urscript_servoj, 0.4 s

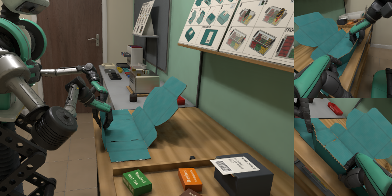R joints 49 33 -77 128 10 -89 70, 383 1 28, 4 -1 -100, 98 20 4, 0, tips 15 40 124, 17 53 125, 4 51 123, -12 47 121, -28 51 109. L joints -7 51 6 121 88 -70 -21, 360 210 50, -27 -33 -90, -71 71 -5, 71, tips 15 13 123, 16 -103 125, 7 -43 75, -10 -40 66, -21 -39 60. Torso joints 216. Base. Camera 312 -1041 459, 24 93 -28, 97 -24 3
servoj([0.8576, 0.5779, -1.3362, 2.2286, 0.1743, -1.5546, 1.2232]) # right
rq_move(255) # right
set_thumb([0.015, 0.040, 0.124]) # right
set_index([0.017, 0.053, 0.125]) # right
set_middle([0.004, 0.051, 0.123]) # right
set_ring([-0.012, 0.047, 0.121]) # right
set_little([-0.028, 0.051, 0.109]) # right
servoj([-0.1200, 0.8855, 0.0976, 2.1064, 1.5437, -1.2291, -0.3645]) # left
rq_move(67) # left
set_thumb([0.015, 0.013, 0.123]) # left
set_index([0.016, -0.103, 0.125]) # left
set_middle([0.007, -0.043, 0.075]) # left
set_ring([-0.010, -0.040, 0.066]) # left
set_little([-0.021, -0.039, 0.060]) # left
set_torso([0.216])
set_base([0.000, 0.000, 0.0000])

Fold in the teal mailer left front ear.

servoj([0.8532, 0.5815, -1.3396, 2.2203, 0.1748, -1.5471, 1.2237]) # right
set_thumb([0.016, 0.066, 0.112]) # right
set_index([0.020, 0.036, 0.117]) # right
set_middle([0.004, 0.046, 0.120]) # right
set_ring([-0.011, 0.044, 0.120]) # right
servoj([0.1233, 0.8411, -0.1234, 2.0582, 1.4473, -1.2204, -0.2463]) # left
rq_move(66) # left
set_thumb([0.016, 0.012, 0.123]) # left
set_index([0.015, -0.107, 0.123]) # left
set_ring([-0.010, -0.040, 0.067]) # left
